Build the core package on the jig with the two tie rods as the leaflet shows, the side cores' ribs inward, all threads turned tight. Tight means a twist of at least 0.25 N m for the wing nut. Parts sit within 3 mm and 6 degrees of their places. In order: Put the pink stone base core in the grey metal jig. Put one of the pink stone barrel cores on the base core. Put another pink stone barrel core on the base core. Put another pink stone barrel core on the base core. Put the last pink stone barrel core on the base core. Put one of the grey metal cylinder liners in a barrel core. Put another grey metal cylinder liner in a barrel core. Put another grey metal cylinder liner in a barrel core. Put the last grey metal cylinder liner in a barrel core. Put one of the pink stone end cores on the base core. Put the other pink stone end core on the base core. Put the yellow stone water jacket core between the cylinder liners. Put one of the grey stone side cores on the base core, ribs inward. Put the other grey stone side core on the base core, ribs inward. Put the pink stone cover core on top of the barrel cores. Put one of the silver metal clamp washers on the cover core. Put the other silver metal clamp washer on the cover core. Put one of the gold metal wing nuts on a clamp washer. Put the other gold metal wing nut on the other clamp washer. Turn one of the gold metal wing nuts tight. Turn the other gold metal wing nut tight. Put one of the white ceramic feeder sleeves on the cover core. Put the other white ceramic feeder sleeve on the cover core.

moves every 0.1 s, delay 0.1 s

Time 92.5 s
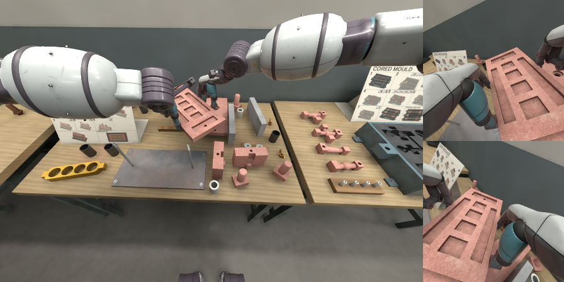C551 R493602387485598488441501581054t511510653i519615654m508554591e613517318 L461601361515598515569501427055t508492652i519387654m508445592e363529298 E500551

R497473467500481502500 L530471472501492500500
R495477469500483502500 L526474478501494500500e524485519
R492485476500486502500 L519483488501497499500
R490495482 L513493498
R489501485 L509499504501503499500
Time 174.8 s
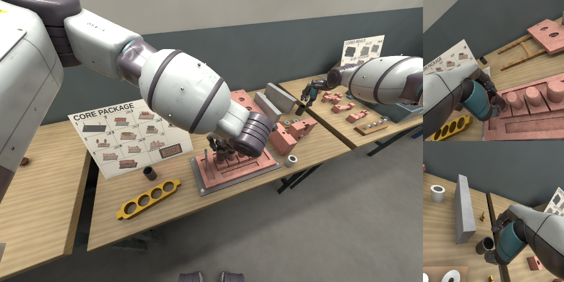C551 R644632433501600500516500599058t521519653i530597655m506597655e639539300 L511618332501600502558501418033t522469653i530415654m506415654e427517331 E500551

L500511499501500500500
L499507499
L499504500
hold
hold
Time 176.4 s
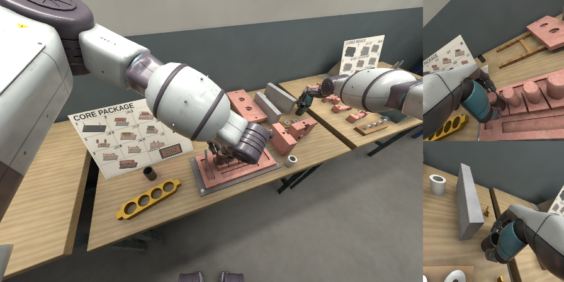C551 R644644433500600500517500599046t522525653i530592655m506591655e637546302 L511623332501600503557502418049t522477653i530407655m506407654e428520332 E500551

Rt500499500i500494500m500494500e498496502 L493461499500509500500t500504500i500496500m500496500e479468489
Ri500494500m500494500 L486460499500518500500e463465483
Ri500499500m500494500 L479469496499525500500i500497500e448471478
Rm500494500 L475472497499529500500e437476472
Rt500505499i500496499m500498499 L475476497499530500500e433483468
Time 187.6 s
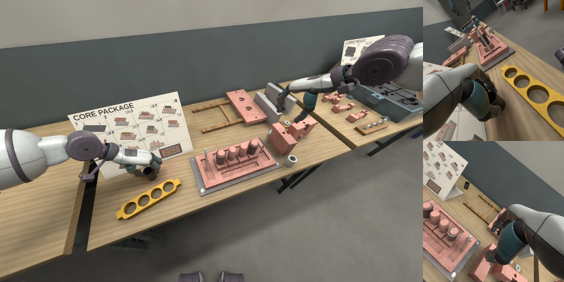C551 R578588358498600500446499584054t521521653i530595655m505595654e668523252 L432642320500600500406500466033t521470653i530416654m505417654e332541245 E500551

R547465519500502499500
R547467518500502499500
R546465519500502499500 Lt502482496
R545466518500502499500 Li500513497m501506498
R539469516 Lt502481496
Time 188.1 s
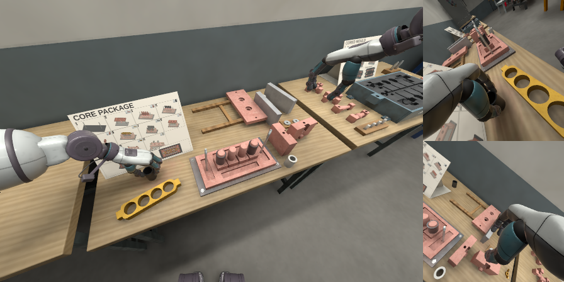C551 R603570368499600500448500586054t521521653i530595655m505595654e669525246 L432642320500600500406500466033t521470653i530416654m505417654e332541245 E500551

R533475513500502499500
R523483509e498492503 Lt502480495m500507498
R514490506 Li499514496
R506494503
Lt502479495
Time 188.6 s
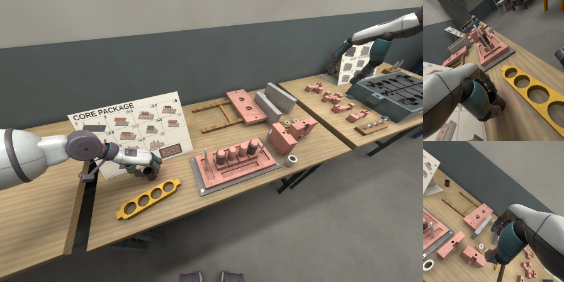C551 R616559373499600500450500587054t521521653i530595655m505595654e669522247 L432642320500600500406500466032t521470653i530416655m505417654e332541244 E500551

Lm501507498
Lt502478495i499515496
L500498500t502478494
L500491500
L503481501500499500500
L517469503500493500500
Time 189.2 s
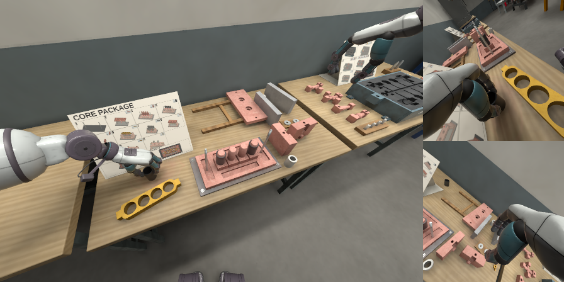C551 R616559373500600500450500587054t521521653i530595655m505595654e669522247 L432641320500600500406500466032t521470653i530416655m506417654e332540244 E500551

L533460506500487500500
L544457507500483500500e506495521
L547458508500482500500e509497529
L548459508500481500500
L548458508500480500500
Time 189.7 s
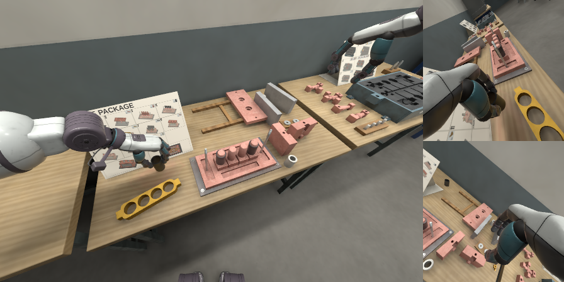C551 R616559373500600500450500587054t521521653i530595655m505595654e669522247 L449621323499600500416499446032t521469653i530416655m506417654e333538251 E500551

L549458508500480500500
L549458509500480500500
L550458509500480500500e535479561
L550458508500480500500e544474563
L552465508501479500500e552473565
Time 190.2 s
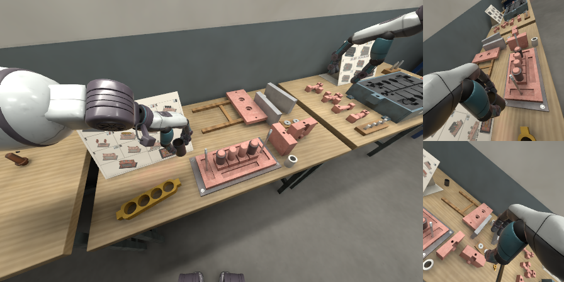C551 R616560373500600500450500587054t521521653i530595655m505595654e669522247 L474600328500600499441499419032t521469653i530416655m506417654e347531279 E500551

L553476509501478500500e563478566
L555490510500478500500e572485565
L554505509500479501500e575492560
L553516509500479501500e580501553
Re500498500 L553524509501479501500e582509547
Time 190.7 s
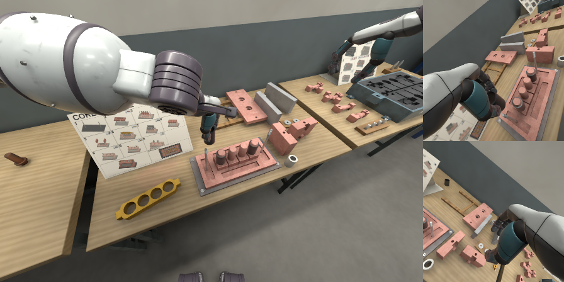C551 R616559373500600500450500587054t521521653i530595655m505595654e669522247 L502590332501600499477499403032t521469653i530416655m506417654e380521312 E500551

L546532506500481501500e576519537
L537531505500484501500e562520526
L523521504501490501500
L508516501
L500508500
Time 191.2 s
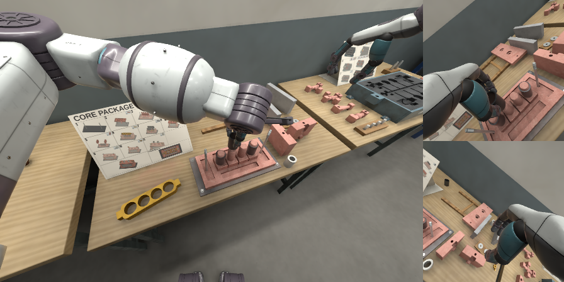C551 R616560373500600500450500587054t521521653i530595655m505595654e668522247 L523604336500600499507499400032t521469653i530416655m506417654e413529330 E500551

L498505500
hold
hold
hold
hold
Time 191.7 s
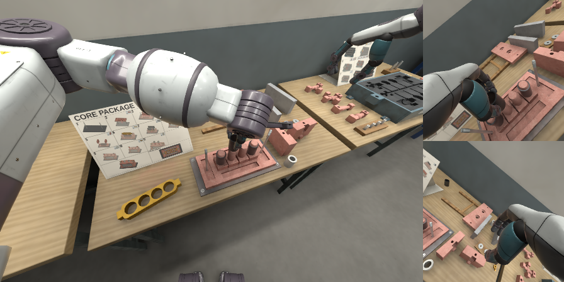C551 R616560374500600500450500587054t521521653i530595655m505595654e669522247 L524606337500600500508500400032t521469653i530416655m506417654e414531330 E500551

hold
hold
L500502499
L500504499501500499500
L499505499
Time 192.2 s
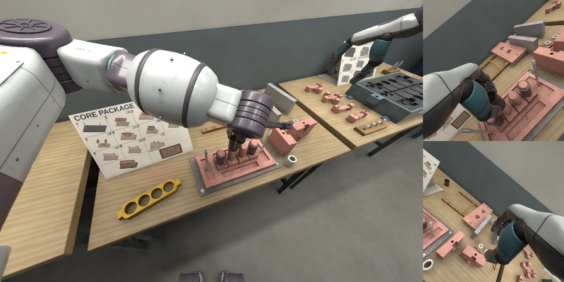C551 R616560374500600500450500587054t521521653i530595655m505595654e669522247 L524606337500600500508500400032t521469653i530416655m506417654e414531330 E500551

L499505499501500500500
L500505499
L500505499
L500505500
L500506500
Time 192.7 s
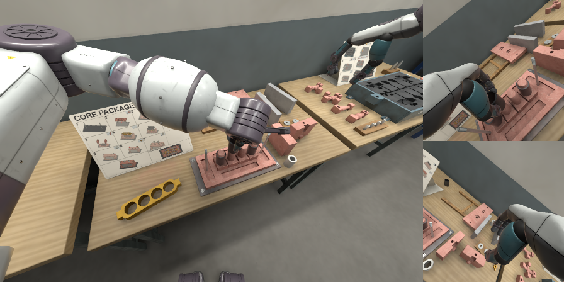C551 R616560374500600500450500587054t521521653i530595655m505595654e669522247 L524609336500600501508501400032t521469653i530416655m506417654e414534330 E500551

L500504500e501500501
Le501498501
hold
hold
L500512500
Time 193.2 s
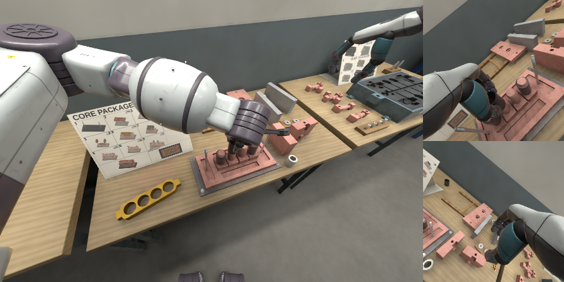C551 R616559373500600500450500587054t521521653i530595655m505595654e669522247 L524610336500600501508501400032t521469653i530416655m506417654e414533330 E500551

L500525500e503513501
L500531500
L500527501501500500500
L500520500
L500512499
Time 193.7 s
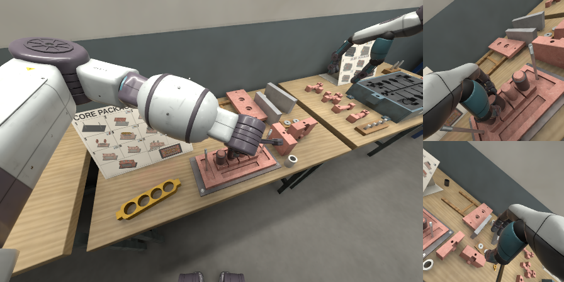C551 R616559373500600500450500587054t521521653i530595655m505595654e669522247 L524621336500600501508501400032t521469653i530416655m506417654e416540331 E500551

L500506500
L500504500
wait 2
Lt501489498i500508498m500504499
Lt500501500i500501500m500501500
L499500500i500499500m500499500
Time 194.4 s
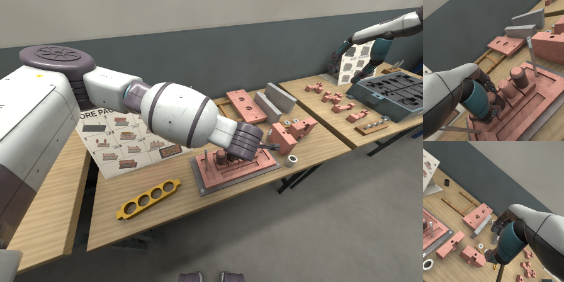C551 R616559373500600500450500587054t521521653i530595655m505595654e669522247 L524625336500600502508502400035t521471653i530416655m505417655e416543331 E500551

hold
Lt500500499i500499500m500499500
Lt500501500i500499500m500498500
L500498500t500504500i500495500m500494500e502495500
L500495500t500508501i499490500m500490500
L501488500t500507500
L499481500t500499500i500499500m500499500
L495469502500501500500t501500500i501500500m500499500e491480497
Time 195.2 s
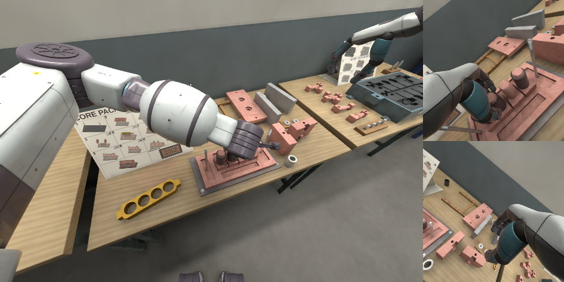C551 R616560373500600500450500587054t521521653i530595655m505595654e669522247 L524623336500600502508502400052t521478653i529406655m505406655e416541331 E500551

L486462505500503500500t500503500i500498500m500496500e479472493
L469465511499507500500e455472483
L452473516499511500500e434478472
L444476520499513500500i500499500e422481462
L442478519499514500500e423485455
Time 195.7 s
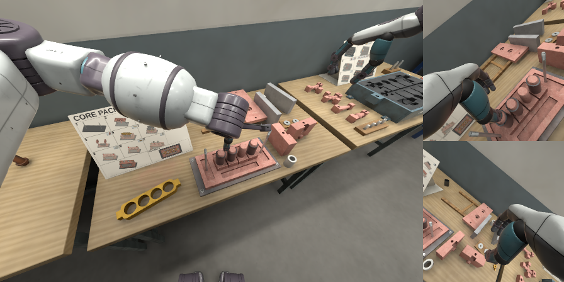C551 R616559373500600500450500587054t521521653i530595655m505595654e668522247 L512606340500600502498502400058t521481653i530404655m505402655e398529324 E500551

L443475520500514499500e428485449
L444478518499513499500e434492447
L444476520500513499500e442494445
L444476520500513500500e447497445
L443477519500513500500e456498447
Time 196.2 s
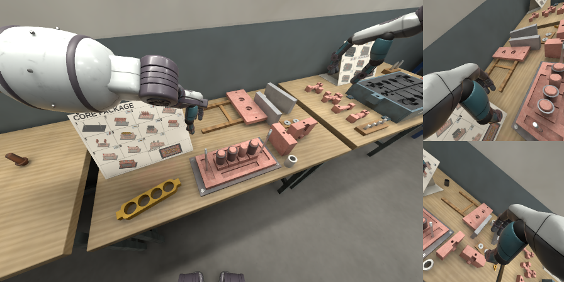C551 R616560373500600500450500587054t521521653i530595655m505595654e669522247 L482594350500600501473501404058t521481653i530403655m505402655e362522298 E500551

L444477519499513499500e462500450
Re500497499 L444476520499513499500e469500454
L444479520500513500500e476503459
L443482520500513500500e480505464
L442486520500514500500e484508470
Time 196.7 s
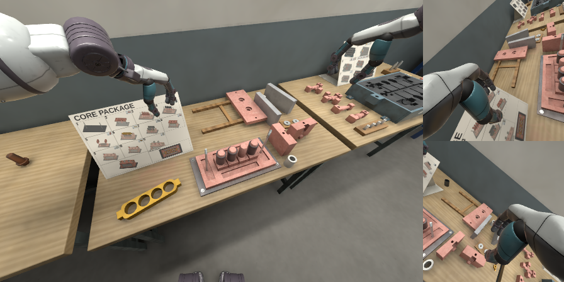C551 R616560373500600500450500587054t521521653i530595655m505595654e669522247 L452583361500600501451501413058t521481653i530403655m505402655e344523273 E500551

L441491521500514500500e488509476
L440498521500514500500e492509483
L440501521499514501500e494508489
L441502521500514501500e497506495
L444509519500514501500e499506499
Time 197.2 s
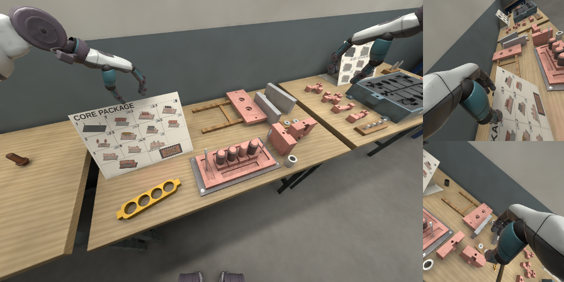C551 R616560373500600500450500587054t521521653i530595655m505595654e669522247 L421579371501600500430501429058t521481653i530403655m505402655e338527261 E500551

L447519518500512501500
L455533515500510501500
L462547513500509501500
L466554511500508501500e504515512
L467554511500508501500e505513512
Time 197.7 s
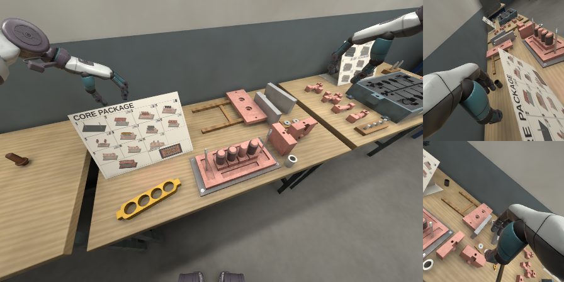C551 R616559373500600500450500587054t521521653i530595655m505595654e669522247 L395591380501600500416501445058t521481653i530403655m505402655e338533262 E500551

L468553511500508501500e507515516
L468552511500507501500e508517516
L471547509500506501500e508517515
L477538508500505501500e508514513
L486526504501503501500e505510510
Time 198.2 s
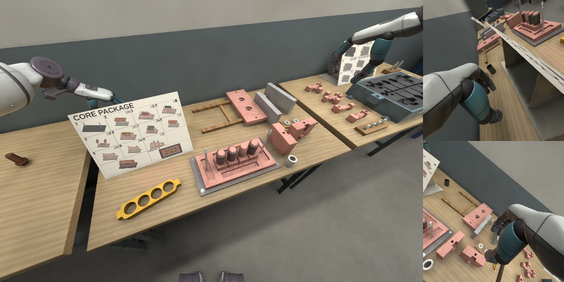C551 R616559373500600500450500587054t521521653i530595655m505595654e669522247 L379619385501600499410500457058t521481653i530403655m505402655e341541270 E500551

L495515502e503503506
L499506500500500501500e501501502
L501501499500500501500
L500502499
hold
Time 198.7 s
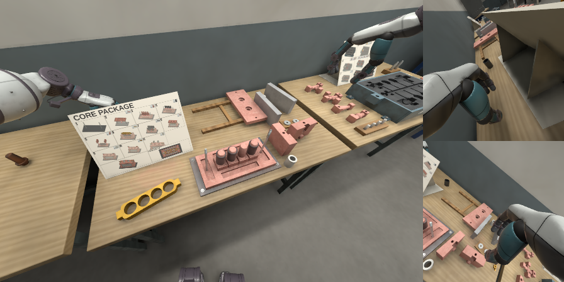C551 R616560373500600500450500587054t521521653i530595655m505595654e669522247 L375627386500600499408500460058t521481653i530403655m505402655e343544273 E500551

B500500499
B499500490
B498500474
B497500456
B497501443
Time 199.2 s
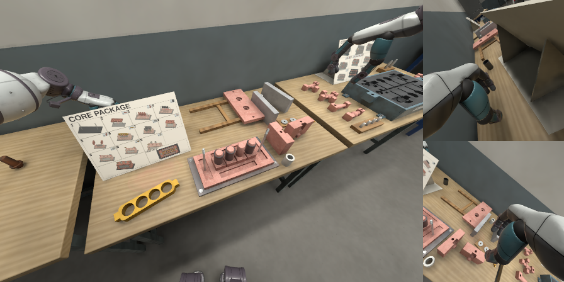C551 R616559373500600500450500587054t521521653i530595655m505595654e669522247 L375627386500600500408500460058t521481653i530403655m505402655e343544272 E500551

B496501435
B496501434
B496500440
B497500451
L499500500 B498501466
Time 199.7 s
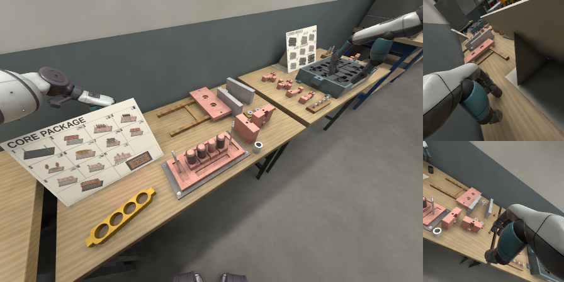C551 R616559373500600500450500587054t521521653i530595655m505595654e669522247 L375627387500600500408499460058t521481653i530403655m505402655e343544273 E500551

B499501484
hold
hold
hold
hold
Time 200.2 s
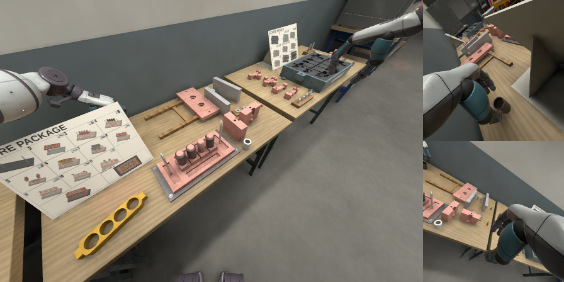C551 R616559373500600500450500587054t521521653i530595655m505595654e669522247 L375627387499600500408499460058t521481653i530403655m505402655e343544272 E500551

hold
hold
hold
hold
R493506505500499500500t500503500i499497500m500497500 L500506501
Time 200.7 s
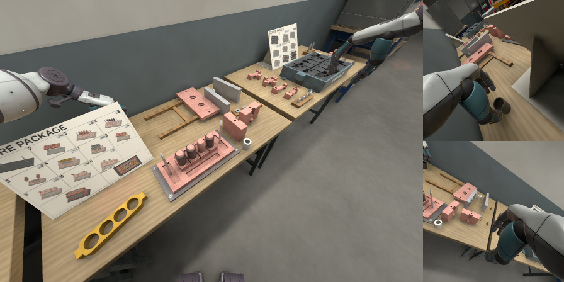C551 R616559373500600500450500587054t521521653i530595655m505595654e669522247 L375627387500600500408499460058t521481653i530403655m505402655e343544273 E500551

R485515510i499498500m500499500 L501511501
R474526519500497500500t500510499i500494499m500497499 L501514501
R465534525500496500500t500502500i500498500m500498500 L500511501
R459537528500496500500t500505500i500496500m500498500e486494536 L499507501
R459538527500496500500t501510498i500492499m500495499e484493537
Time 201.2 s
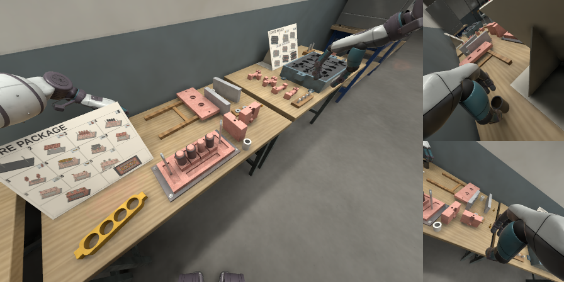C551 R606569380500600500447500585043t522528653i530590654m506592654e666521256 L375631387500600500408499460058t521481653i530403655m505402655e343546274 E500551

R459537527501496500500t500498500i500501500m500499500
R459538527501496500500i500503500
R459538527501496500500m500502501 L501500500
R459539527501496500500e477504539
R459539528501496500500e475505540
